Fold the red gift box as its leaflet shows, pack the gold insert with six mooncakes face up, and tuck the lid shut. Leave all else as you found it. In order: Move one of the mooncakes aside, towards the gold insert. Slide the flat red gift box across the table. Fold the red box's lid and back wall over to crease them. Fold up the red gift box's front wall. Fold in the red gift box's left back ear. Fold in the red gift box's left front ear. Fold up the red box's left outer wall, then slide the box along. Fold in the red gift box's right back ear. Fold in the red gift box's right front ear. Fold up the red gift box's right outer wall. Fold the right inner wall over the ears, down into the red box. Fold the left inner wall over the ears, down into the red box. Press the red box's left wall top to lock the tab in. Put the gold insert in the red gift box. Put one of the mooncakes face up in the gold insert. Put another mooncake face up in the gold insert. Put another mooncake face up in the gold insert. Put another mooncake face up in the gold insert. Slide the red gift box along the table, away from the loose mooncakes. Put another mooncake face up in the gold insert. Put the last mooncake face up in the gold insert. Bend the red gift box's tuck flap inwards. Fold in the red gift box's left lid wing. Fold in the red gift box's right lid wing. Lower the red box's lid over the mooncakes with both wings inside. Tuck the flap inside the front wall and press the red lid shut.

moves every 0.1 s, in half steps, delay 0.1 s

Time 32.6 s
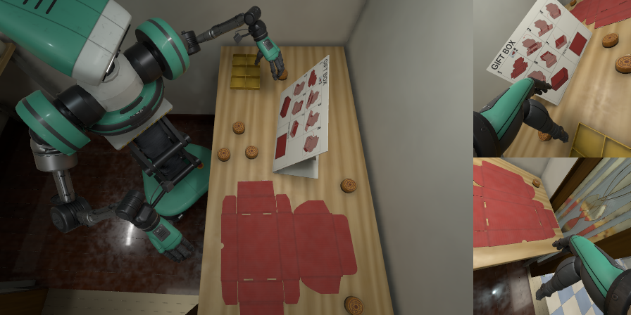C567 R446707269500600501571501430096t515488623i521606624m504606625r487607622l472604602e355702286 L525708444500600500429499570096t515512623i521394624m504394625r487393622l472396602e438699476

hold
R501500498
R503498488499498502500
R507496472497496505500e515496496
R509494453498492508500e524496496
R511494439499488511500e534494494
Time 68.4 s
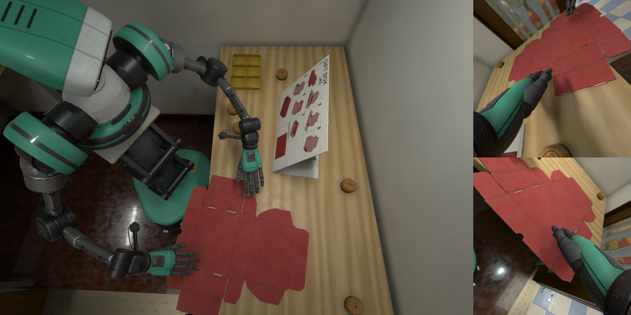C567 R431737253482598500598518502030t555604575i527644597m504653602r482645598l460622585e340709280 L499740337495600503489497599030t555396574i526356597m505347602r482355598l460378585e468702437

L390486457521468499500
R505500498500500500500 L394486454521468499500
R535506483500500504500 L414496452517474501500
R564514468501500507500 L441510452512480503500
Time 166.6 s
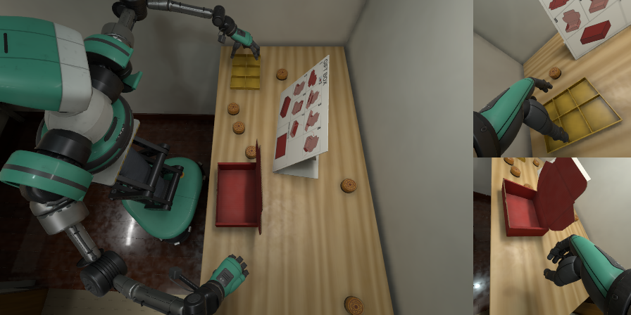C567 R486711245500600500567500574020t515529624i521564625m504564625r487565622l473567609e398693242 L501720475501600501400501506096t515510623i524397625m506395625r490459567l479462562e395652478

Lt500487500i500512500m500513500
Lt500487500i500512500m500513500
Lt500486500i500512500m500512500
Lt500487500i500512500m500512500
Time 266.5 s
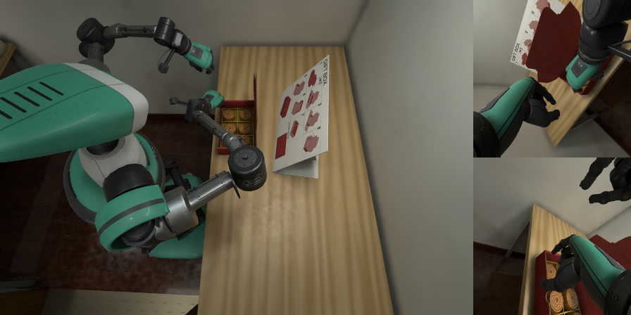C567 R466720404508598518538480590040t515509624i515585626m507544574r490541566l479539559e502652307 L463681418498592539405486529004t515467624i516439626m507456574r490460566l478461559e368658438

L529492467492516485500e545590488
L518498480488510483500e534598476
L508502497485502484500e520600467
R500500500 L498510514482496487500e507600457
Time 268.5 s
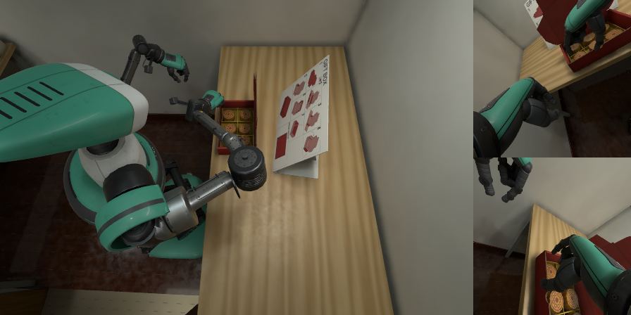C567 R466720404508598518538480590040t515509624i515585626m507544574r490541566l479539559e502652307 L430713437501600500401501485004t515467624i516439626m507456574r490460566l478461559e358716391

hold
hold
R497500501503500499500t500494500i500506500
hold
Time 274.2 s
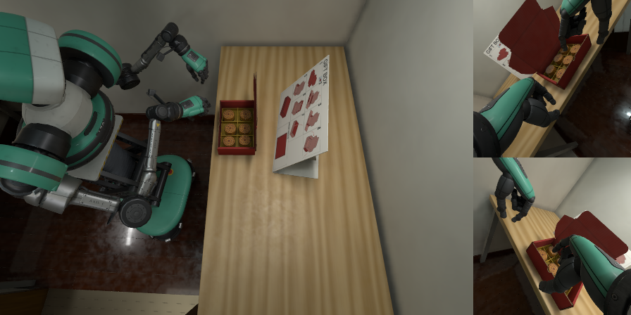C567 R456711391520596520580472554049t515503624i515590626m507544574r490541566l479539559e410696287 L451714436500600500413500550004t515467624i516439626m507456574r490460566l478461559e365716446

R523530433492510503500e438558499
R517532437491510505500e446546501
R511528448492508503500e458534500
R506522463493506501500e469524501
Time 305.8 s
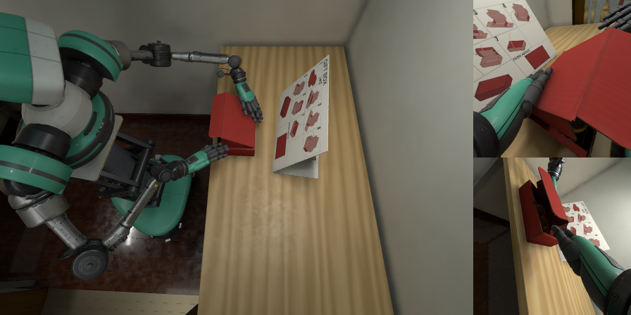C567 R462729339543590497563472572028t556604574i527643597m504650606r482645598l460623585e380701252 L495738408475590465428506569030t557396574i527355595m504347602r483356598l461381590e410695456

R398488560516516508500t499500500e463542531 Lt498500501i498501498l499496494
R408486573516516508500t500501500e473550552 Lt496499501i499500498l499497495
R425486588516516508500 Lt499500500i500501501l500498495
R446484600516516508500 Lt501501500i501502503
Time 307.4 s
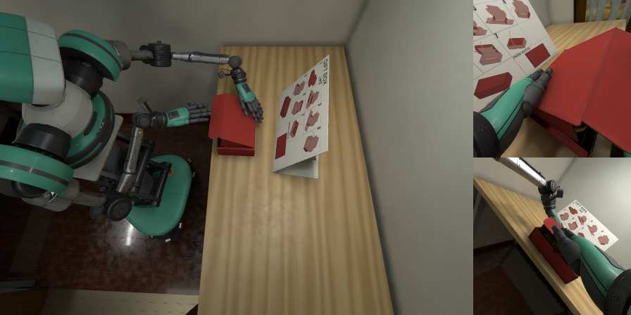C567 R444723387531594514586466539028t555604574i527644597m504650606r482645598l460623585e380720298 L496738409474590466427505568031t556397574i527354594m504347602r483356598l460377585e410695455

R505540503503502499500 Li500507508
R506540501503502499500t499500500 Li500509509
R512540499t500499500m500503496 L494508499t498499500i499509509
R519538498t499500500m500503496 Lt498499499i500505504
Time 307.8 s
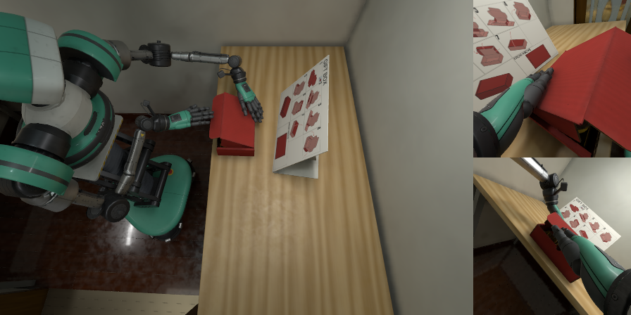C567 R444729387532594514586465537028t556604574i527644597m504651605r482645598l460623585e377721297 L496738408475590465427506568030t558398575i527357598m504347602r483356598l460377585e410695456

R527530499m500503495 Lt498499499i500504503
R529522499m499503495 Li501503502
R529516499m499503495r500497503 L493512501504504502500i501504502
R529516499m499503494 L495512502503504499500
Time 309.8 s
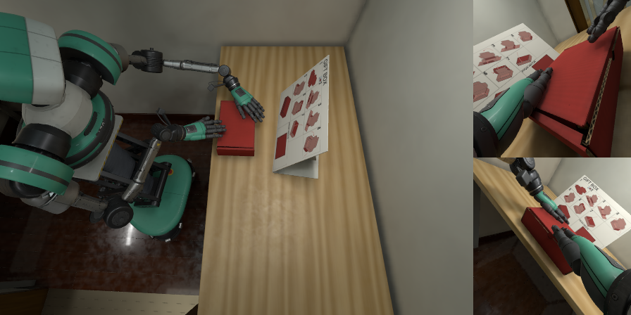C567 R455734375514598512591483539027t556604574i527644597m505648608r482645597l460623585e384718292 L501746408516591463437539568030t556396574i527355595m504347602r483356598l460377585e398703455

R500538500m500505494 L500506500504500497500
R500534500m500503496 L500504500i500509510
R500526500m500502497 Lt501500499i500508508
R502514501r500501499 L499504502
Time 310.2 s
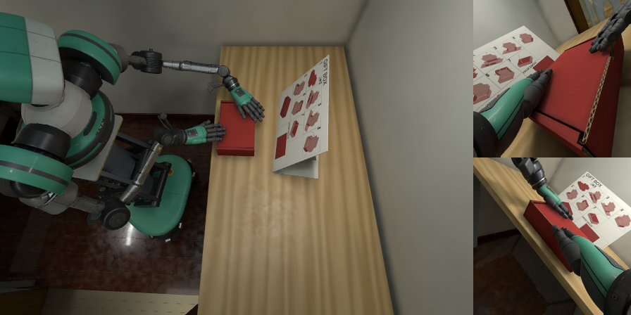C567 R455740375516598513590480538030t556604574i527644597m505654602r482646597l460623585e381719290 L501745408519591463438541567029t554396576i526356597m504347602r483356598l460377585e397704455

R504492502m499497503r500501499 L499490502i501507507e500488513
R501470498m499499500 L495472506i502507507e496480522
R489454490m499496502 L475458524
R475448479496500503500m499502495 L455454543
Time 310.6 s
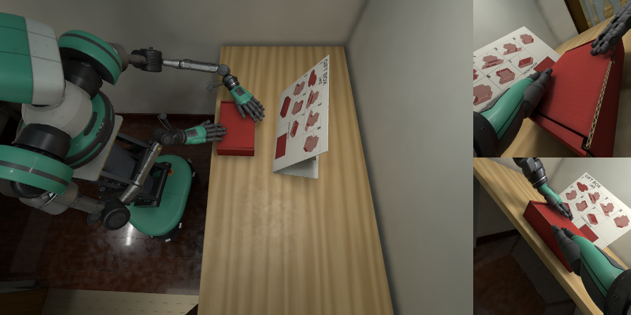C567 R455739375516598512590481538029t556604574i527644597m505652604r482647595l460623585e381719290 L501743408518591464438539568027t555396575i526361601m504347602r483356598l460377585e397702457

R465448472496502500500m500502497 L440452551i500496496
R464450469496502500500m500502499 L439454553i499493493
R467452471496500500500 L440456551
R467452471496500500500m501499501 L442458552
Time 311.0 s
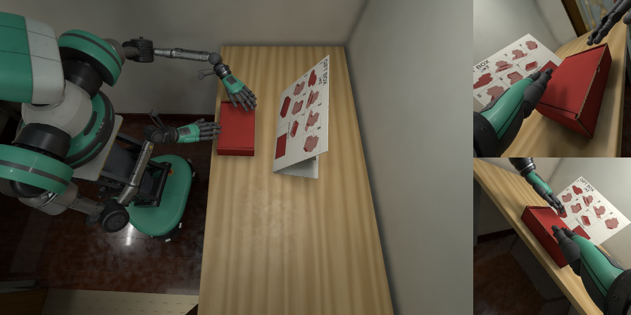C567 R449729370516598510591482538030t556604574i527644597m504654601r482647595l460623585e380719288 L491734418519591464438539568028t555396575i527360600m504347602r483356598l460377585e387696466

R467452471496500500500 L441456554
R469454472 L445458551i500499499
R480470482498500499500 L462472533
L484490515
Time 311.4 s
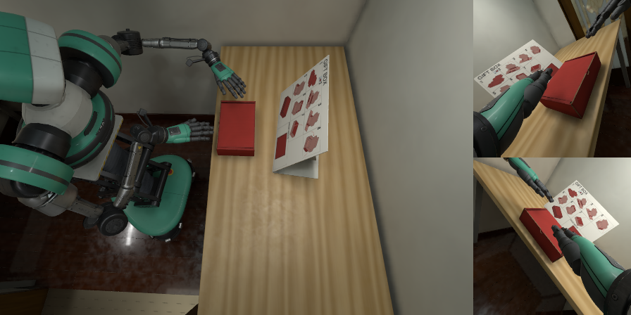C567 R443719365516598508591482538030t556604574i527644597m505653602r482647595l460623585e380718285 L479725428519591464438539568029t555396575i527357597m504347602r483356598l460377585e375691471

hold
hold
hold
hold
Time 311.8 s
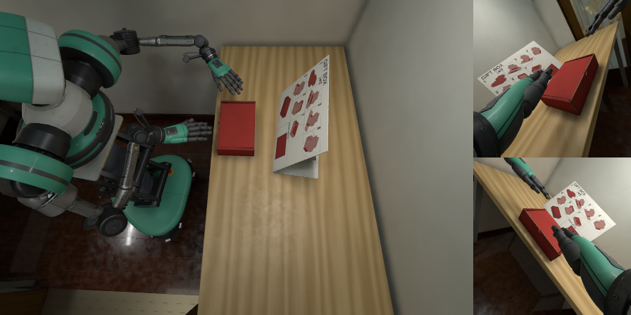C567 R442718364516598508591482538030t556604574i527644597m505653602r482647595l460623585e380718285 L477724430518592464438539568030t555396575i527356597m504347602r483356598l460377585e373691472

hold
R499498502 L500498500
hold
hold
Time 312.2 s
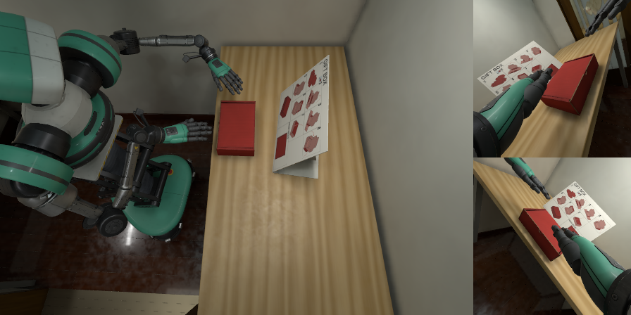C567 R442718364516598508591482538030t556604574i527644597m505653602r482647595l460623585e380718285 L477724430518592464438539568030t555396575i527356597m504347602r483356598l460377585e373691472

R498500499
hold
hold
hold
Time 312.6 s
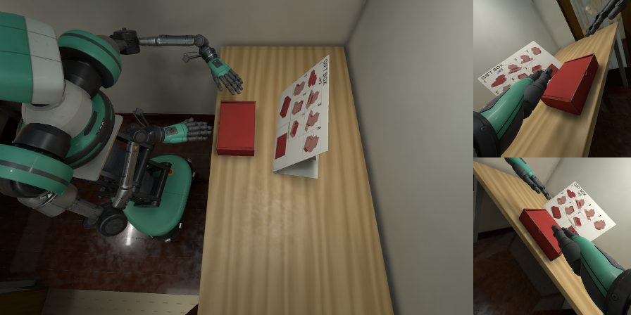C567 R441718364516598508591482538030t556604574i527644597m505653602r482647595l460623585e380718285 L477724430518592464438539568030t555396575i527356597m504347602r483356598l460377585e373691472

hold
hold
hold
hold
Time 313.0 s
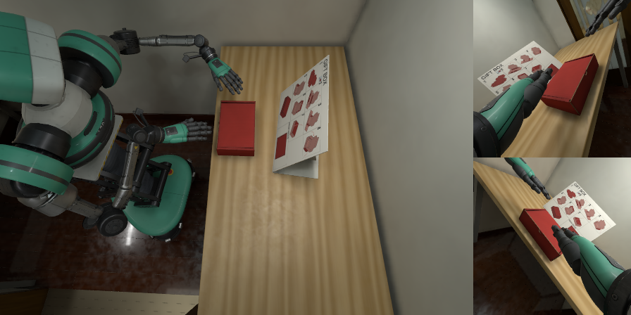C567 R441718364516598508591482539030t556604574i527644597m505653602r482647595l460623585e380718285 L477724430518592464438539568030t555396575i527356597m504347602r483356598l460377585e373691472

hold
hold
hold
hold
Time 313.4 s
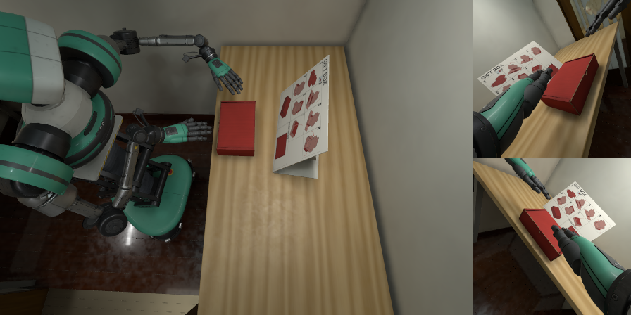C567 R441718364516598508591482538030t556604574i527644597m505653602r482647595l460623585e380718285 L477724430518592464438539568030t555396575i527356597m504347602r483356598l460377585e373691472

done
